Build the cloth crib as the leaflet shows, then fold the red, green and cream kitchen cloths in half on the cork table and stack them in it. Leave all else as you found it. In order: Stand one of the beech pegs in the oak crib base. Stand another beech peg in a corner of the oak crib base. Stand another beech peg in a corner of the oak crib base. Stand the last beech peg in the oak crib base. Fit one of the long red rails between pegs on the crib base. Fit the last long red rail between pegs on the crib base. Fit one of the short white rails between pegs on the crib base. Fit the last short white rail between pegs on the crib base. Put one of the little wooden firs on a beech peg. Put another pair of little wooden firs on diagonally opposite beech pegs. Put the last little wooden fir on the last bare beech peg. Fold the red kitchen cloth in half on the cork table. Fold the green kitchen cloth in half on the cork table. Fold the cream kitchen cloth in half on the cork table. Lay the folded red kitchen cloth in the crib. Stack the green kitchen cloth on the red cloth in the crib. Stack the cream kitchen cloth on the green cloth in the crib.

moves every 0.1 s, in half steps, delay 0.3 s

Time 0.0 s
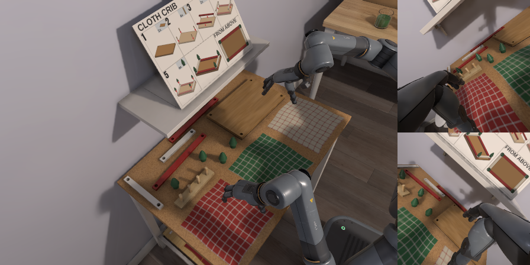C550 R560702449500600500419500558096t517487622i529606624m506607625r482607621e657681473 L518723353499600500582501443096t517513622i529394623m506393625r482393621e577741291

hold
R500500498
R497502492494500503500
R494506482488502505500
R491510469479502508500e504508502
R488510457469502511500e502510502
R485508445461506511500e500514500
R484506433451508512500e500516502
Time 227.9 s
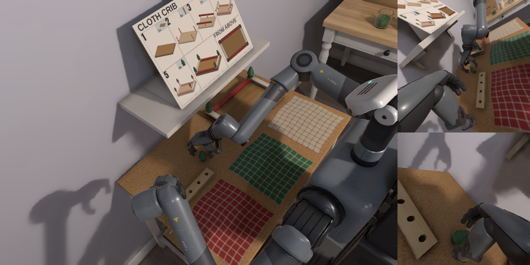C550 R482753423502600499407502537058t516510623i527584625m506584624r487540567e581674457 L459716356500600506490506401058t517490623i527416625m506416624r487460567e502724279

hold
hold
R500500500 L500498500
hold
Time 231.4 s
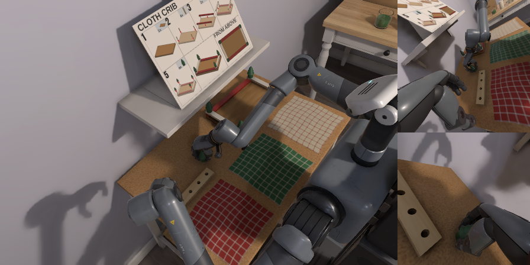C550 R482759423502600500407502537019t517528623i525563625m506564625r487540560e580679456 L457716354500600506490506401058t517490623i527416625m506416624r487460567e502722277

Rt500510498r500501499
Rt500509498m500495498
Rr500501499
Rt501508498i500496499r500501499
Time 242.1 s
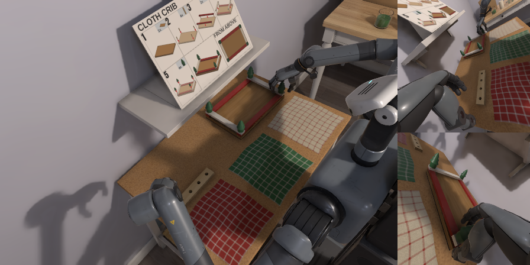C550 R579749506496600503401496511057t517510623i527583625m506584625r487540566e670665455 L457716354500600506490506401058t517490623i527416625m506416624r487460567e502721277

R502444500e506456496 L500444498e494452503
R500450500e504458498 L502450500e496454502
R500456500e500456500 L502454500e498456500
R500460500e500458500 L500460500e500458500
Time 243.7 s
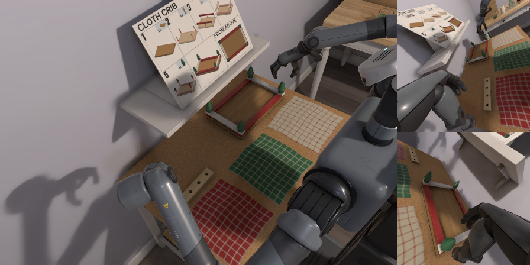C550 R579726506496600503401496511057t517510623i527583625m506584625r487540566e669642455 L457694354500600506490506401058t517490623i527416625m506416624r487460567e503699277

L505496488 B465498553
R501492492 B457497563
R500496496 B451497569
B449497571
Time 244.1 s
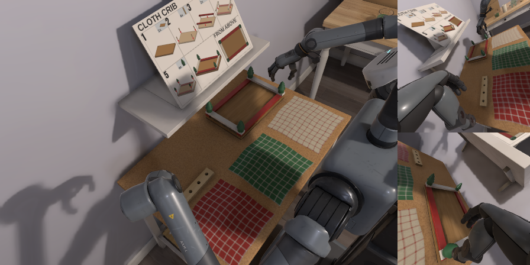C550 R575727502496600502400496506057t517510623i527583625m506584625r487540566e668642455 L461694343500600505495505400058t517490623i527416625m506416624r487460567e510699267

B449497571
L502498502 B452497568
B457497560
B466498548
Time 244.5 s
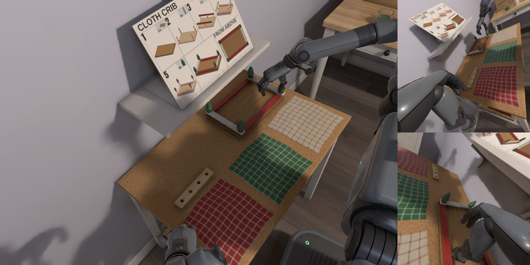C550 R558726476495600502402496483057t517510623i527583625m506584625r487540566e658642452 L484694295499600506518506402058t517490623i527416625m506416624r487460567e553699231

R498502504 B476499532
R497504506500500500500 B487499516
R499504508 L493500509
R498504504
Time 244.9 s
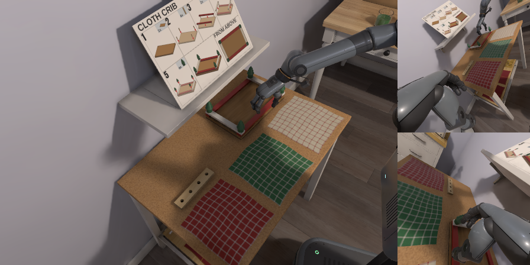C550 R550726455495600501406496466057t517510623i527583625m506584625r487540566e653642449 L508694264497600506534506406058t517490623i527416625m506416624r487460567e583699215

L496502502
hold
hold
hold
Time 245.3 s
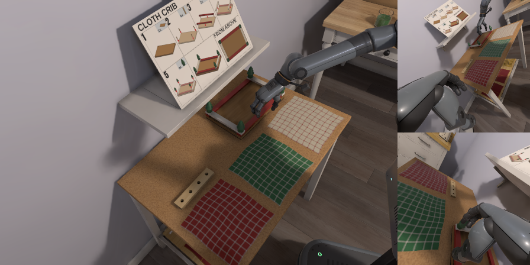C550 R550727454495600501406496465057t517510623i527583625m506584625r487540566e654642449 L509694263498600505535506407058t517490623i527416625m506416624r487460567e585699214

hold
hold
R495502486500504500500 L497508512500498500500
R489504471500510500500 L494518527
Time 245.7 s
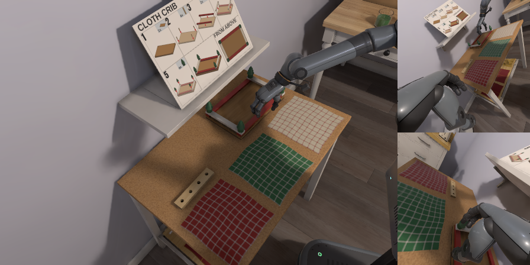C550 R550726454495600501406496465057t517510623i527583625m506584625r487540566e654642449 L510694262498600505535506407058t517490623i527416625m506416624r487460567e585699214

R484508453500516498500 L489528541500496500500
R477510440500520498500 L487538553498494500500
R472512428498524498500 L484546566498492498500
R471514420498526500500 L482548574498492500500
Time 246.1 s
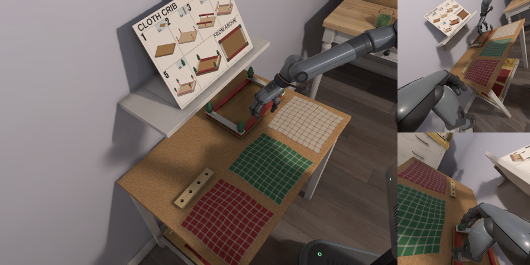C550 R549727451495600502405496468057t517510623i527583625m506584625r487540566e653642449 L509696265498600505536505407058t517490623i527416625m506416624r487460567e584700214

R471514416498528500500 L480550576500492500500
R469512414498528500500 L482550576500492500500
R469512416498528500500 L482552574500492500500
R469514416498528500500 L482552574500492500500
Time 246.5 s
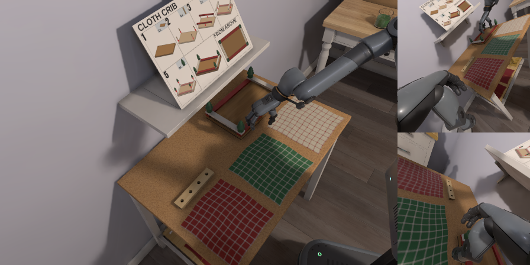C550 R543730434497600502401498487057t517510623i527583625m506584625r487540566e647644450 L505706280498600503542503409058t517490623i527416625m506416624r487460567e581701217

R467514419498528500500e422514499 L480550576498492502500
R467512419498528500500 L480550576498490502500
R469512418498528498500 L480552574500490500500
R471514416498528498500 L482552574500492500500
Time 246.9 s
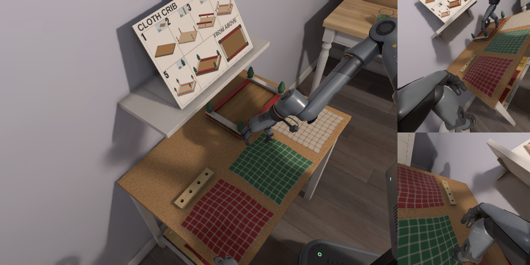C550 R537732418498600501400498505057t517510623i527583625m506584625r487540566e637647451 L502716294500600502547502412058t517490623i527416625m506416624r487460567e576703221

R469516418500526498500 L482550574500492500500
R469520420500524498500e402522462 L480552572498492500500
R472528426500524498500 L478556568498490502500
R474536432500522500500 L475560564500490502500
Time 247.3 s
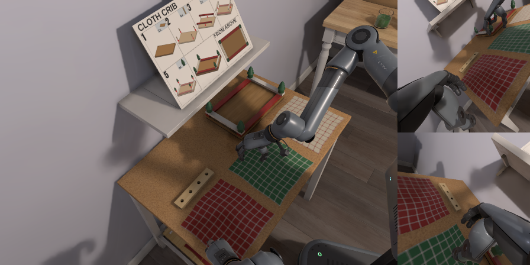C550 R530735401499600500403499526057t517510623i527583625m506584625r487540566e618651449 L498727310500600501552501415058t517490623i527416625m506416624r487460567e570707229

R477552438500518500500 L475564558500490500500
R479560446500514500500 L475566554500488500500
R484556457498512500500e454540460 L478560544500490500500
R487544467498508500500 L481548534500492502500
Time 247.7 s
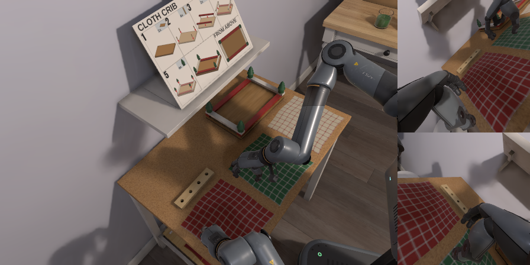C550 R523743383500600500410500544057t517510623i527583625m506584625r487540566e595660438 L492741326500600500558500419058t517490623i527416625m506416624r487460567e563714243

R492530477500506500500 L486532523500494502500
R495520484 L491520515500496502500
R497512490500502500500 L495512508
R498508496 L499508506500498500500
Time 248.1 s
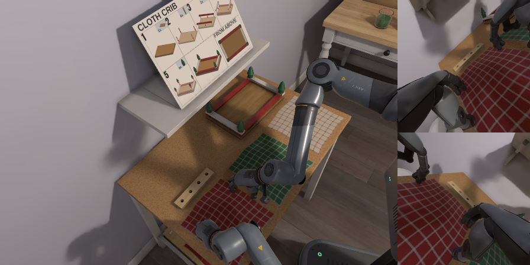C550 R520753375501600499414501551057t517510623i527583625m506584625r487540566e588666432 L488751334501600499563499423058t517490623i527416625m506416624r487460567e562717250

R500504498
hold
hold
R500502500 L500502498
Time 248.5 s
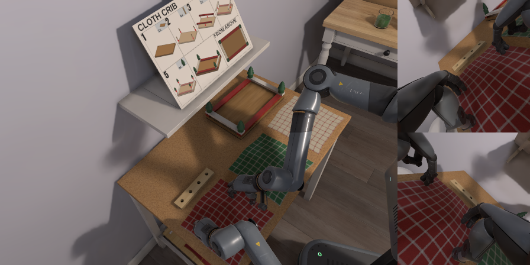C550 R519756373501600500415501553057t517510623i527583625m506584625r487540566e585669429 L487755337500600499565499424058t517490623i527416625m506416624r487460567e561718252

R500504500 L500506500
R500508500 L500510500
R500510500 L502512502
R500512500 L502514502
R500512500 L502514502
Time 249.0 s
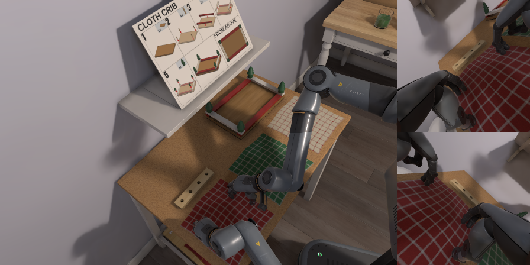C550 R519757373501600500415501552057t517510623i527583625m506584625r487540566e585670429 L487755337500600499565499424058t517490623i527416625m506416624r487460567e562718253

R500510500 L502510502
R500506500 L502508500
R500504500 L502506500
L502506500
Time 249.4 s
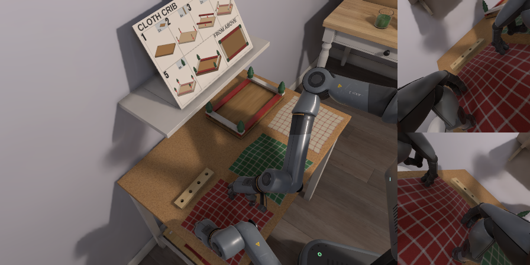C550 R519759373501600500415501552057t517510623i527583625m506584625r487540566e585671428 L487758337500600499565499424058t517490623i527416625m506416624r487460567e562719253

R500504500
Rm500501500
hold
R500504500
Li500501499
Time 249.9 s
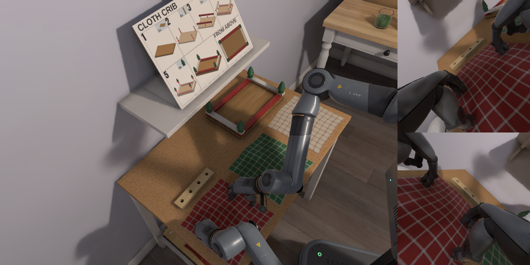C550 R518760373500600500415500552057t517510623i527584625m506584624r487540566e585672428 L487759337499600500565500424058t517490623i527416624m506416624r487460567e563719253

hold
Rt500504500i500497500m500498500 Lt500497500i500503500m500503501
Rt500506500i500495500m500495500 Lt500495500i499506500m500505500
Lt500495500
Rt500505500i500495500m500495500 Lt500496500i500505500m500505500
Rt500504500i500495500m500496500 Lt500496500i500505500m500505500
Ri500495500m500496500 Lt500496500
Rt500503500i500495500m500496500 Lt500496500i500504500m500504500
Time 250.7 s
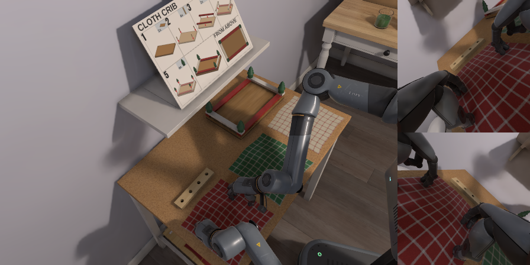C550 R518760373500600500415500552049t517515623i527581625m506580624r487540566e585672428 L487759338499600500565500424049t517486623i526422624m506419624r487460567e563719253

Rt500503500i500495500m500496500 Lt500496500i500504500m500504500
Rt500503500i500495500m500496500 Lt500496500i500504500m500504500
Rt500503500i499495500m500496500 Lt500496500i500504500m500504500
Rt500504500i499494500m500496500 Lt500496500i500504500m500504500
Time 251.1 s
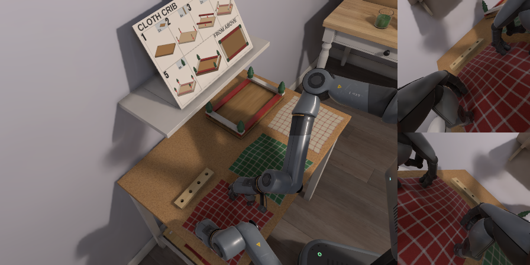C550 R518760373500600500415500552042t517518623i526578625m506576624r487540566e585672428 L487759338500600500565500424043t517483624i526425624m506422624r487460567e563719253

Rm500496500 Lt500496500i500504500m500504500
Rt500504500i499494499m500496500 L500506498t500496500i500505500m500504500
Rt500504500i499493499m500496500 Lt500496500m500504500
Rm500496500 Lt500495500i499506500m500504501
